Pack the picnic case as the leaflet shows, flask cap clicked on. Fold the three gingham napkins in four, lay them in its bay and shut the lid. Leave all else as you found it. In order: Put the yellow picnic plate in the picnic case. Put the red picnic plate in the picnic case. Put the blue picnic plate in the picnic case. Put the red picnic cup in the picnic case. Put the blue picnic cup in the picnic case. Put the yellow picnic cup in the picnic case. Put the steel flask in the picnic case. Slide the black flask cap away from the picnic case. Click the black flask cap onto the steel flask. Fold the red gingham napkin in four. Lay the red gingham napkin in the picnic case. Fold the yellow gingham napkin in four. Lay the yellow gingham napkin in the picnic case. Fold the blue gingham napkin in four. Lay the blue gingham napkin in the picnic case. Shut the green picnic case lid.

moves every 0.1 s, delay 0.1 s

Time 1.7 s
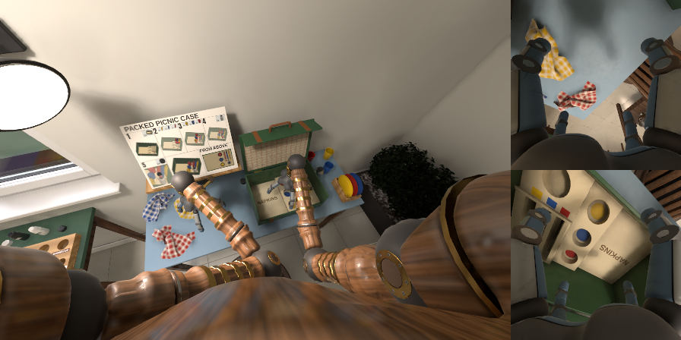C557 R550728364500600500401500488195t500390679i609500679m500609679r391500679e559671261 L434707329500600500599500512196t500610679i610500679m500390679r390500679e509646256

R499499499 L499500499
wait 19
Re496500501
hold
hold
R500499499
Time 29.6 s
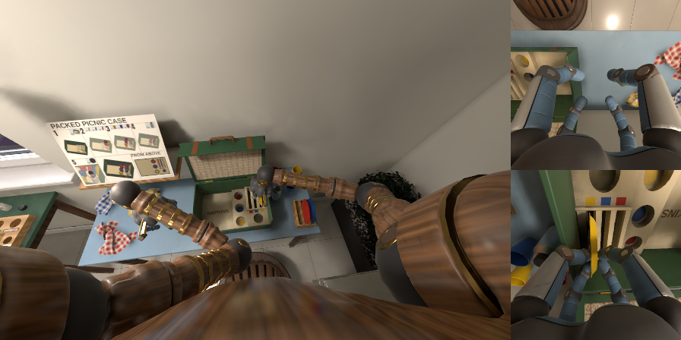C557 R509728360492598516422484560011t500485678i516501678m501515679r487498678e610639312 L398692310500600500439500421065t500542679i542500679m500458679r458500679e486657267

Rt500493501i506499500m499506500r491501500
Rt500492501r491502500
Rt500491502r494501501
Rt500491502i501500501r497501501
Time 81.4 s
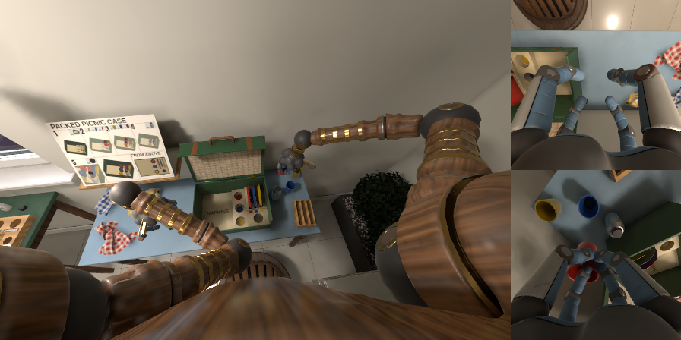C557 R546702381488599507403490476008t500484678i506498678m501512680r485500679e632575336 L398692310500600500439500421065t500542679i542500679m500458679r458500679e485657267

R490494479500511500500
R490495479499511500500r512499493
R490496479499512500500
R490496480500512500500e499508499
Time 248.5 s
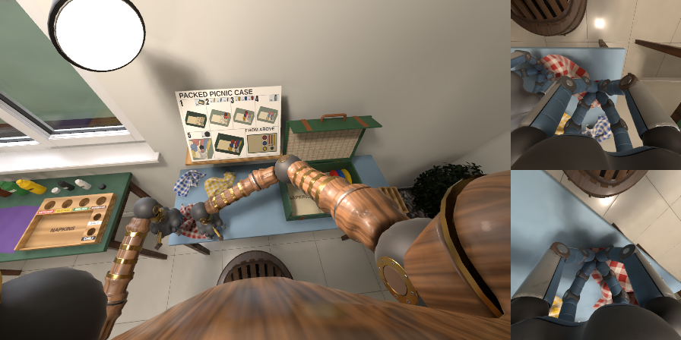C557 R444744312500600500400500506011t500484674i514500674m500515674r486500674e535629337 L403717306500600500436500423005t500513675i509503673m499489674r489499674e393654203

Ri504500502m500503502
Rt500497502i502501501m500501501r500500501
R501502500t500498502i500501500m500499500r502500500
Rt500503499i493500497m500492496r508500496
Rt500509496i485500491m500484491r516500490
Rt500515491i476500484m500476484r524500483
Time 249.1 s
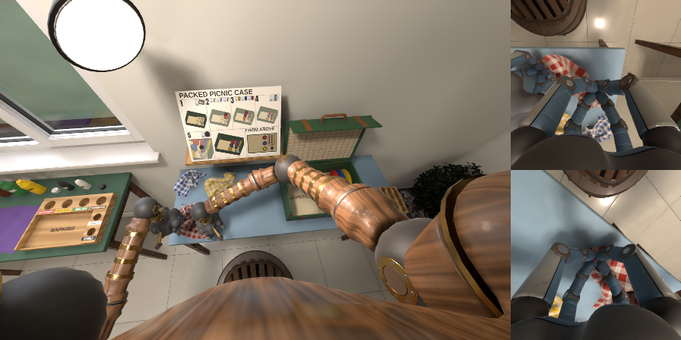C557 R444744312500600500400500506010t500484674i514500674m500514674r486500675e535629337 L403717306500600500436500423005t500513675i509503673m499489674r489499674e393654203

R501501499t500516490i477500483m500477483r526499481
Rt500518488i473501480m500474480r530499477
Ri473501479
Rt500518488m501474480r530499477
R501502499i474501480
Rt500517488
Rt500518488i473501479
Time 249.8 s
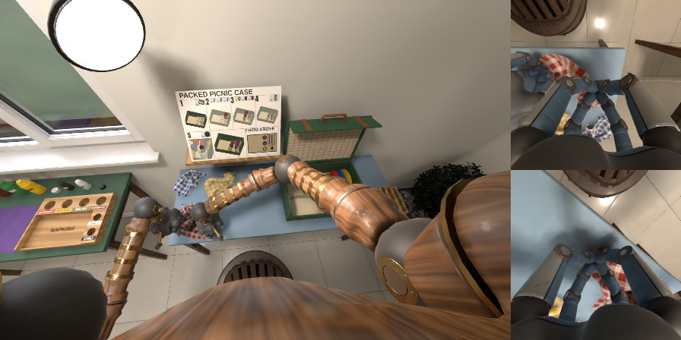C557 R444744312500600500400500506001t500488673i509499672m499509672r488501673e535629336 L403717306500600500436500423005t500513675i509503673m499489674r489499674e393654203

Rt500518487m501473479r531499476
Ri472501478
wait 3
R502501500
hold
R501502499
hold
hold
R501499499
R501495499
R501490500t500519487
R500486500
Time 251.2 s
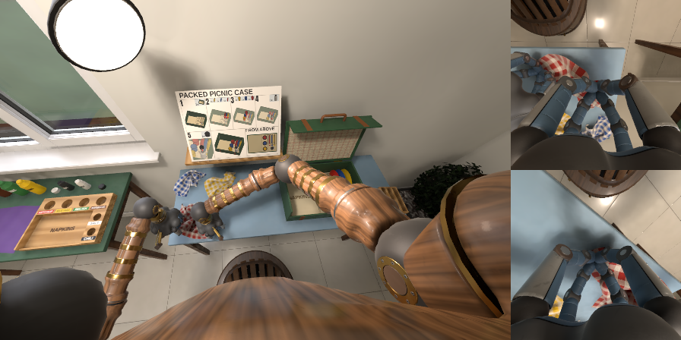C557 R445743312500600500400500506001t500488673i509499672m499508671r489500673e536629337 L403717306500600500436500423005t500513675i509503673m499489674r489499674e393654203

R500485499
R501486499
R501486499r531500475
R500486500
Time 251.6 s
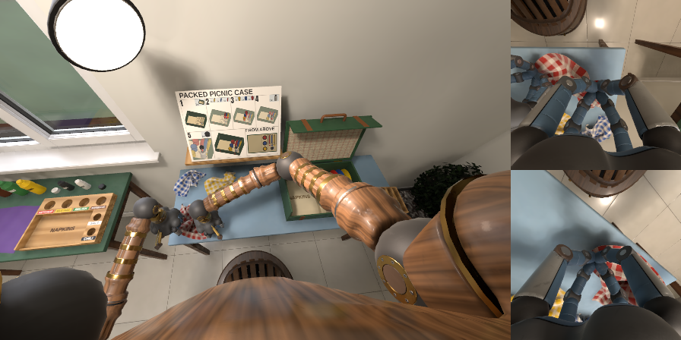C557 R444737312500600500400500506001t500488673i509499672m500508671r489500674e537627339 L403717306500600500436500423005t500513675i509503673m499489674r489499674e393654203

R500488500e497493505
R501492499
R501496498
hold
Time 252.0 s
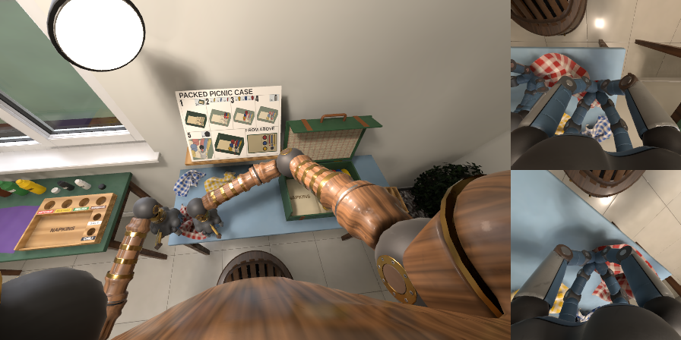C557 R444732312500600500400500506001t500488673i509499672m500508671r489500674e537624341 L403717306500600500436500423005t500513675i509503673m499489674r489499674e393654203

Rm500473478
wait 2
R502496500500501500500 L502498499
R504493500500502500500 L502496500
R505489500500503500500 L502494500
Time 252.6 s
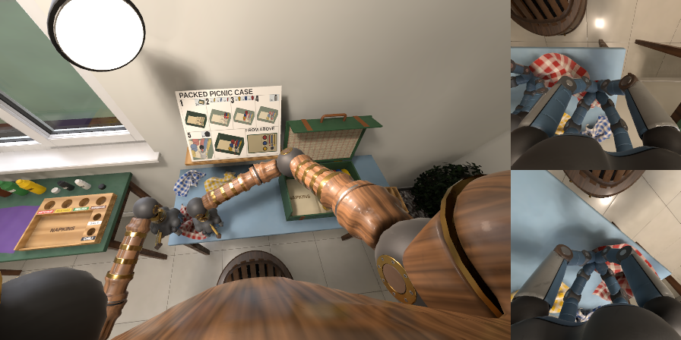C557 R444731312500600500400500507001t500488673i509499672m500508671r489500674e537624341 L403717306500600500436500423005t500513675i509503673m499489674r489499674e393654203

R507487500500504500500 L503493500
R509483500500506500500 L504491500
R510480500500507500500 L504489501
R512478501500508500500e511493507 L506487502
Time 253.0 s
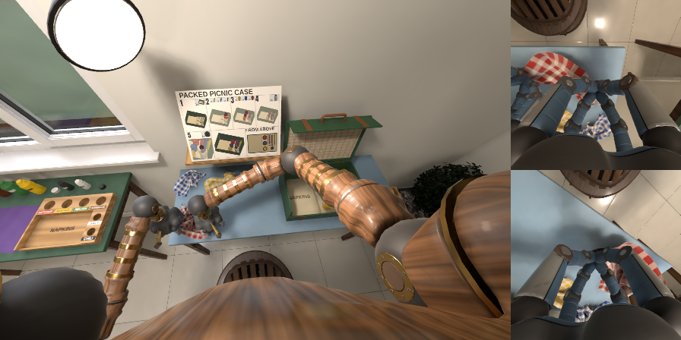C557 R447725312500600500401500515000t500488673i509499672m500508671r489500674e542623342 L404713307500600500436500423005t500513675i509503673m499489674r489499674e393654204

R514476502500508500500 L508486502
R515475502500508499500 L510485502
R516475502500508499500 L511484502
R517475502500508500500 L513483502
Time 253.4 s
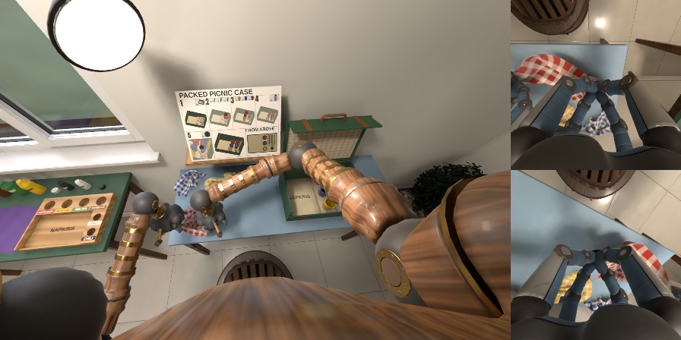C557 R453714313500600500404500527000t500488673i509499672m500508671r489500674e548620345 L407707308500600500436500423005t500513675i509503673m499489674r489499674e394656206

R519476502500507500500 L515482503
R519477503499507499500e518492507 L515482503e495502514
R519478503499507499500e517491506 L515482503e486498516
R519478503500507499500e518493505 L516483503e484497517
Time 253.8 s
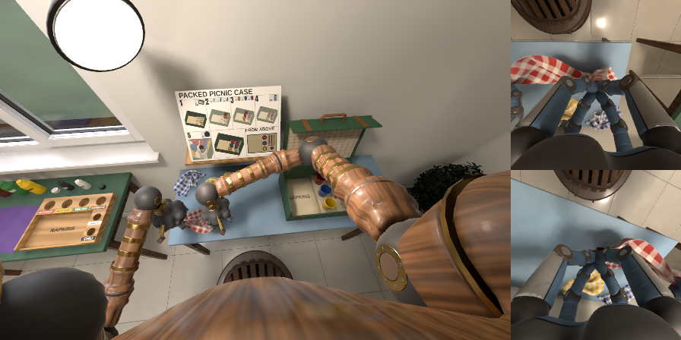C557 R461703315500600500407500538000t500488673i509499672m499508671r489500674e557618348 L413699310500600500437500423005t500513675i509503673m499489674r489499674e394657210

R519477502500507500500e519493504 L517483503e486497518
R520477502500507500500 L517482503e487497519
R520478503500507499500 L518482503e488497521
R521479503500507499500 L518482503e481493524
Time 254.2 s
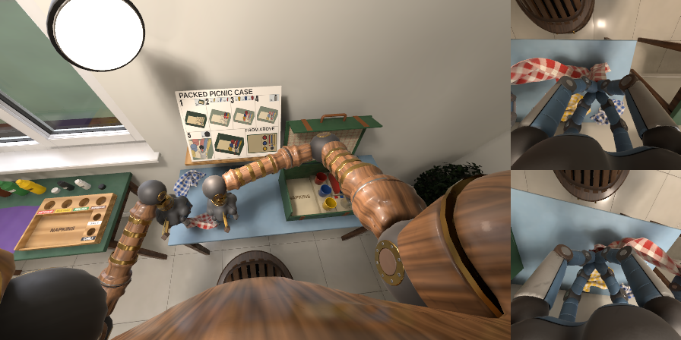C557 R469693316500600500412500548000t500488673i509499672m499508671r489500674e567614350 L420692311500600500437500423005t500513675i509503673m499489674r489499674e387655218

R521480503500507500500 L519482503e473488527
R523481503500505500500 L520483503e472485530
R524482503500504499500 L521483503e475485532
R524483503500504499500 L522483502e478486534
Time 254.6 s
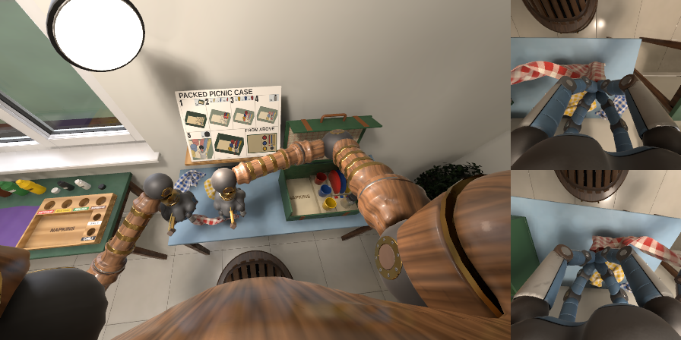C557 R479685318499600500417499555000t500488673i509499672m499508671r489500674e577611350 L428684313499600500437499423005t500513675i509503673m499489674r489499674e377651229

R524484503500504500500 L523484502e482487535
R523485501500504500500 L521485502e486488533
R520487501500503499500 L518487501e489489529
R516490501500502499500 L515490501e492491524
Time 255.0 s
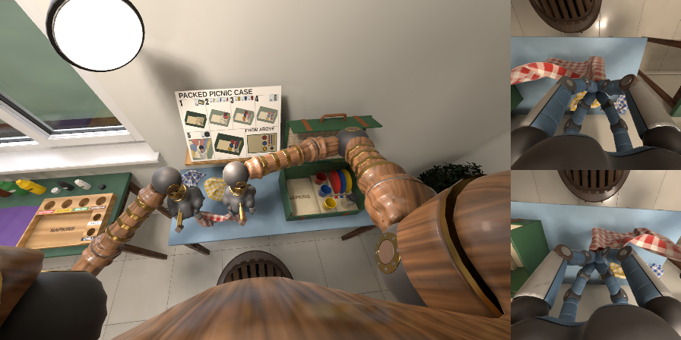C557 R488678319499600500420499560000t500488673i509499672m499508671r489500674e587608349 L437677314499600500437499423005t500513675i509503673m499489674r489499674e369644244

R513492501500502500500 L512491501e495492521
R510493500500502500500 L509493500e495493517
R508495500 L507495500e495494512
Le497496507
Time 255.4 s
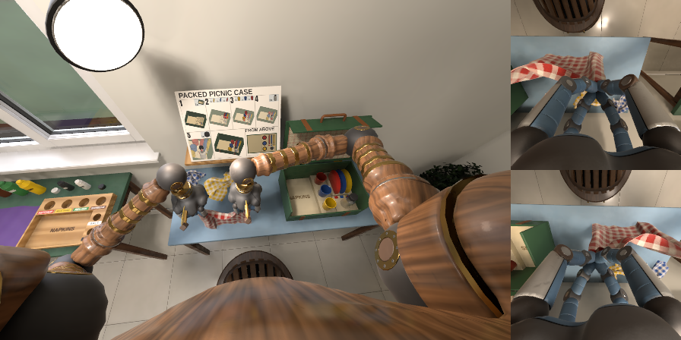C557 R494675320500600500422500563000t500488673i509499672m499508671r489500674e593606349 L442674314500600500437500423005t500513675i509503673m499489674r489499674e366641254

hold
hold
R501499499
hold
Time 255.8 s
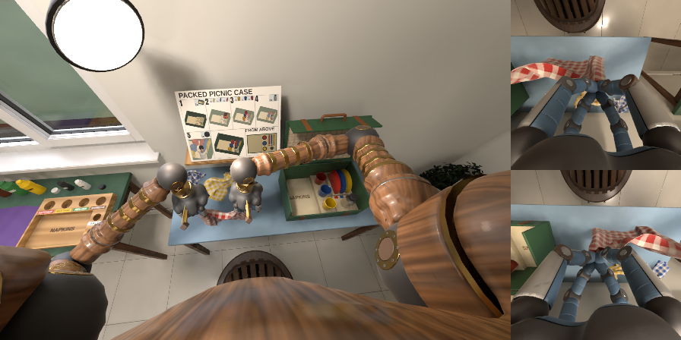C557 R494674320500600500422500563000t500488673i509499672m499508671r489500674e594606349 L442674315500600500436500423005t500513675i509503673m499489674r489499674e365640255

hold
hold
hold
hold
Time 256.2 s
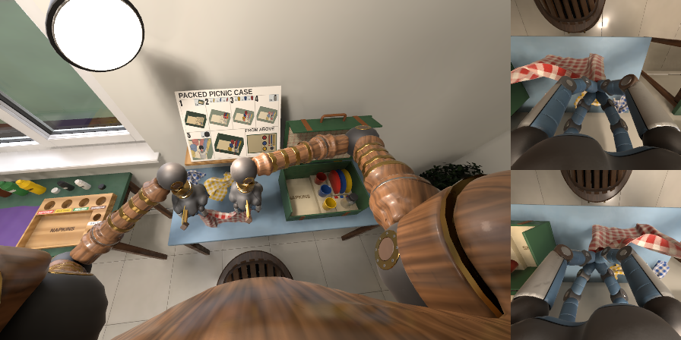C557 R494674320500600500422500563000t500488673i509499672m499508671r489500674e594606349 L442674315500600500436500423005t500513675i509503673m499489674r489499674e365640255

hold
hold
hold
hold
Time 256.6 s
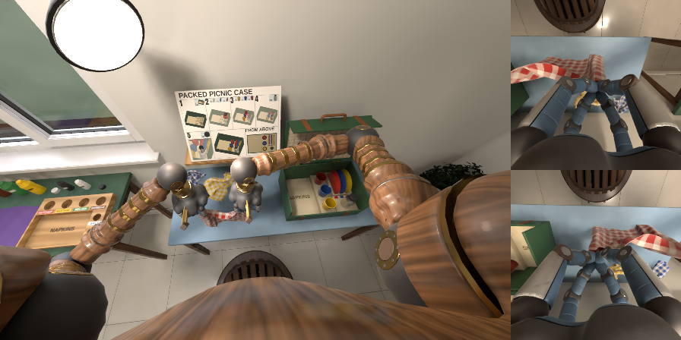C557 R494674320500600500422500563000t500488673i509499672m499508671r489500674e594606349 L442674315500600500436500423005t500513675i509503673m499489674r489499674e365640255

hold
hold
hold
hold
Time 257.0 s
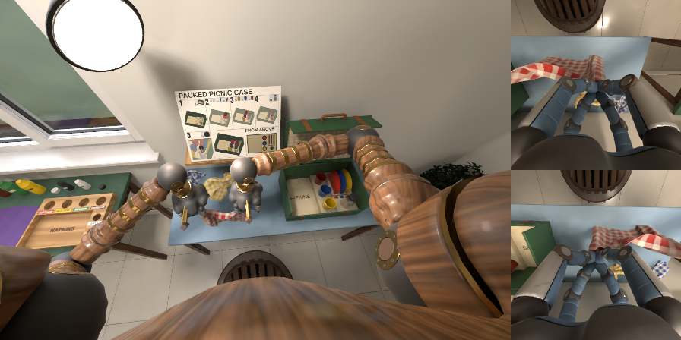C557 R494674320500600500422500563000t500488673i509499672m499508671r489500674e594606349 L442674315500600500436500423005t500513675i509503673m499489674r489499674e365640255

hold
hold
hold
hold
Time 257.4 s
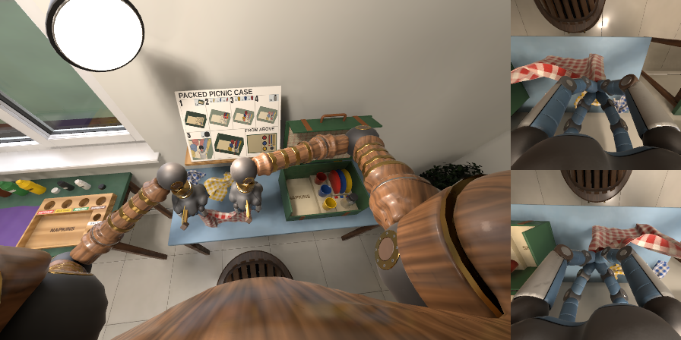C557 R494674320500600500422500563000t500488673i509499672m499508671r489500674e594606349 L442674315500600500436500423005t500513675i509503673m499489674r489499674e365640255

hold
hold
hold
hold
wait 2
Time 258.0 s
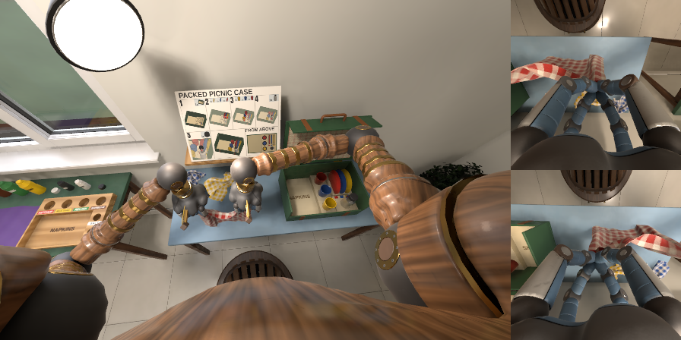C557 R494674320500600500422500563000t500488673i509499672m499508671r489500674e594606349 L442674315500600500436500423005t500513675i509503673m499489674r489499674e365640255

hold
R501498497499501500500 L501498497499500500500
R502497496498501500500 L501497495
R502496494497500500500 L501496493498500500500e496495505
R503496492497499500500 L501495492496500500500e491492508
R504495490496500499500 L500494491495500499500e492490509
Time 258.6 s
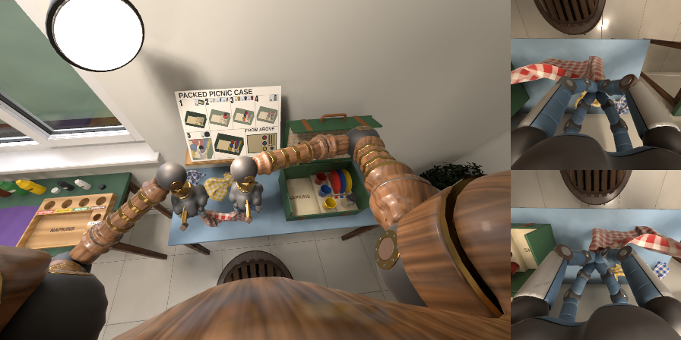C557 R494674319500600498423501563000t500488673i509499672m499508671r489500674e594606348 L442673313500600498437499423005t500513675i509503673m499489674r489499674e365639256

R504494489495500499500 L500494488495500499500e491489508
R504494486493500499500 L500495485494500500500e492489507
R504495483493500499500 L500495483493500500500e493491506
R504498482493500499500 L502497482493500499500e494493503
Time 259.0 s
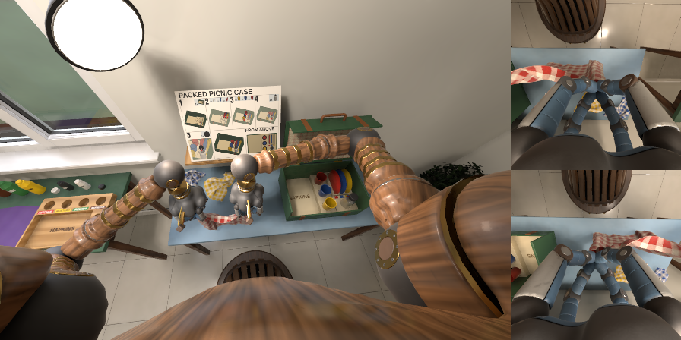C557 R496671313501599489422508563000t500489673i509499672m499508671r489500674e595607348 L442670308501599490436493423005t500513675i509503673m499489674r489498674e361634259

R504501482493500499500 L502500482493500499500e496496500
R504503485493500500500 L501503485493500499500e498498499
R503505489494500500500 L501506489494500499500e500500499
R502509495498500500500 L501509495e500500497
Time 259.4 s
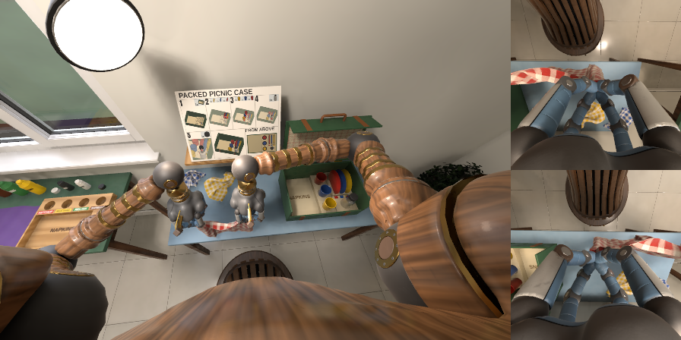C557 R497671306502598479422515561000t500489673i509499672m499508671r489501674e596610346 L442670300502598480436486424005t500513675i509502673m499489674r489498674e359632259

R501513501502500500500 L501512501501500500500e499500496
R501515506503500500500 L500514505503500501500
R500515509503500500500 L500515509503500501500
R500514512503500500500 L500514512504500500500
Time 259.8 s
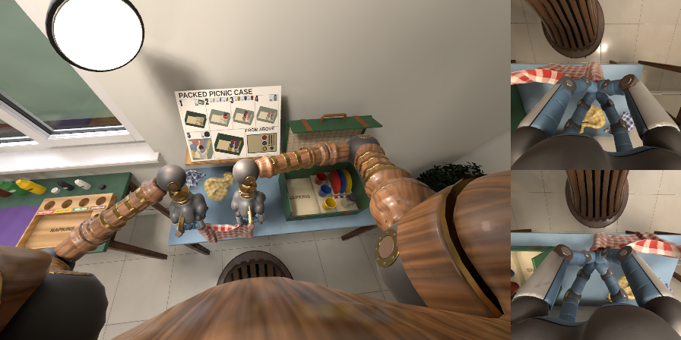C557 R497676305502598479422515561000t500489673i509499672m499508671r489501674e597612344 L442675300502598478436485425005t500513675i509502673m499489674r489498674e358632257

R499513514504500501500 L500513514504500500500
R499512514504500501500 L499512514504500501500
R499512515504500501500 L499512514505500500500
R500512515505500501500 L499511515505499500500
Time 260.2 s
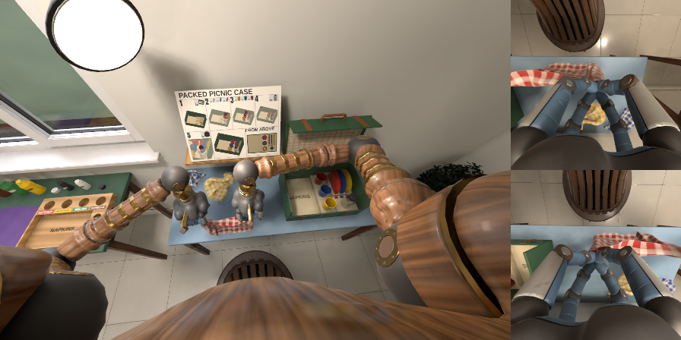C557 R497682312502599484422512562000t500489673i509499672m499508671r489500674e597612344 L441682306501599483436488424005t500513675i509502673m499489674r489498674e359632257

R500511515505500501500 L499511515505499501500
R499511515504500501500 L499511515504500501500
R499511515504500500500 L499511515504500500500e506507498
R499512515505500500500 L499511515505500500500e511514492
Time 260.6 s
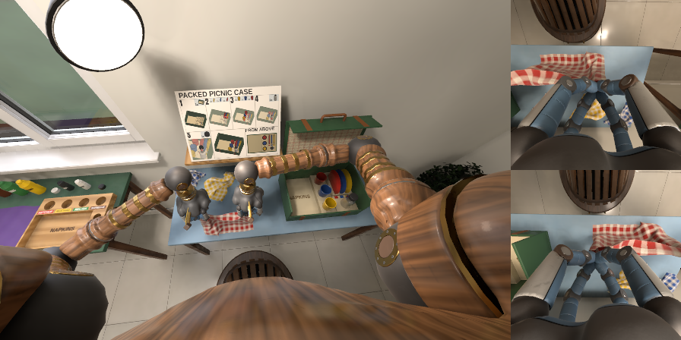C557 R496688320501600490422507563000t500489673i509499672m499508671r489500674e598612344 L440688314501600490437493423005t500513675i509503673m499489674r489498674e359633258

R499512514505500501500 L499512515505500501500e509511495
R499511515504500501500 L500511515504500501500
R499511516504500501500 L499511515504500501500
R500511515504500501500 L499511515505500500500
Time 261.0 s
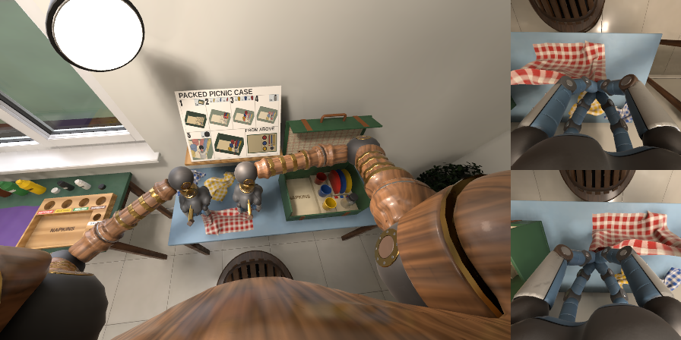C557 R495694327501600497422503563000t500489673i509499672m499508671r489500674e597613344 L440693322500600496437497423005t500513675i509503673m499489674r489499674e363637256

R499511515505500501500e499498502 L499511515505500500500e508509496
R499510515505500501500 L499510515505500501500e514515492
R499510516505500500500 L499510515505500501500e511511496
R499510516505500501500 L499510515505500501500e506506499
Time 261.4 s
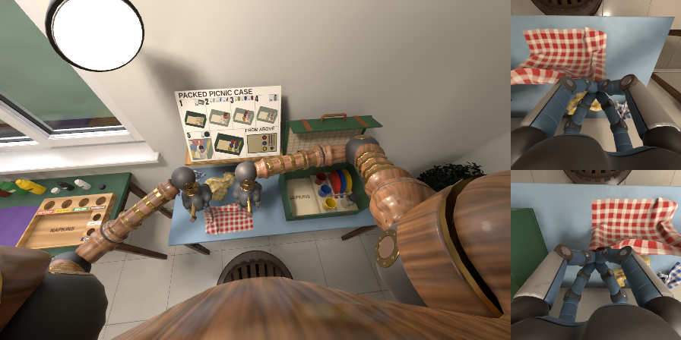C557 R494699335500600503422498563000t500488673i509499672m499508671r489500674e597612344 L439699329500600502437502423005t500513675i509503673m499489674r489499674e366640254

R499510516505500501500 L499510516505500501500e510510497
R500510516505500501500 L500510516505500500500e516516492
R500510515504500501500 L500510516505500500500e520518490
R499510515504500501500 L499510516506500501500e521518490
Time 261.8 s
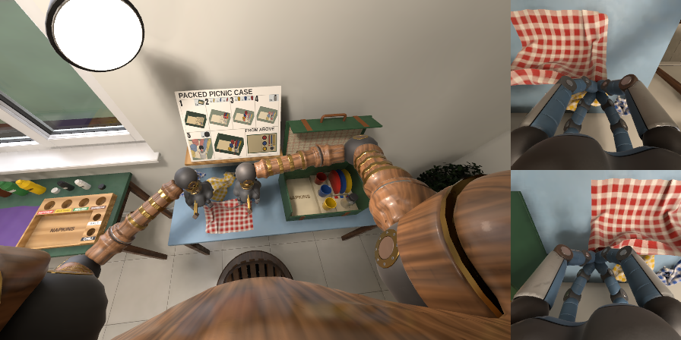C557 R494704343499600510422493562000t500488673i509499672m499508671r489500674e596612344 L438704337499600509436506423005t500513675i509503673m499489674r489499674e371645252

R498510516505500501500 L499509515505499501500e522517490
R499509514505500500500 L499509513505499501500e523517491
R500508512504500500500 L499508512504500501500e522515492
R499506509503500501500 L500506510503500501500e518512494
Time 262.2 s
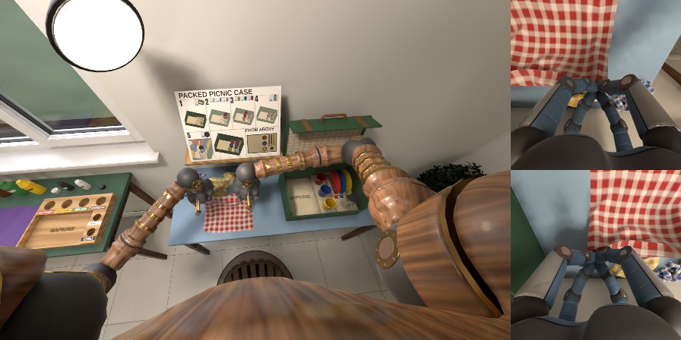C557 R493709350499599516422489562000t500488673i509499672m499508671r489500674e594613344 L437708344498599516437511423005t500514675i509503673m499489674r489499674e380653248

R499505507503500501500 L500504508503500501500e514509496
R501504505 L500504505503500500500e512508496
R501502504 L500502503e511507496
R500500502501500500500 L501501501e507504499
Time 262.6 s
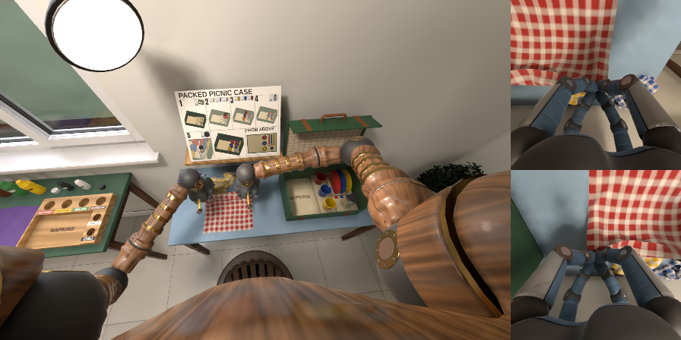C557 R492711354498598520422486561000t500488673i509499672m499508671r489500674e594614344 L437711349498598520437514424005t500514675i509503673m499489674r489499674e387657245

L500500500501500501500e503501501
L500499499
hold
hold
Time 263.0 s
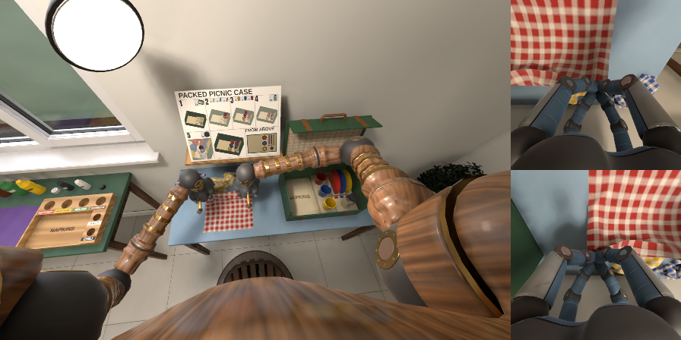C557 R492712355498598520422486561000t500488673i509499672m499508671r489500674e593614344 L437711349498598521436515424005t500514675i509503673m499489674r489499674e388658244

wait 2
R501501497 L500501497
R501503495 L500502495499500500500
R500504494 L500503494
R500505492499500500500 L500505492499500500500
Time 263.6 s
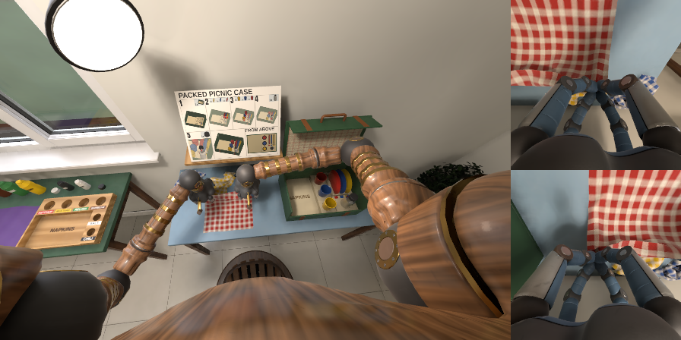C557 R492712354498598520422486561000t500488673i509499672m499508671r489500674e594614344 L437712348498598520436514424005t500514675i509503673m499489674r489499674e388658244

R500506490 L500507490499500500500
R500508488498500500500 L500508488499500499500
R500509486498500500500 L499509485498500499500
R501510484498500500500 L499509483497500500500
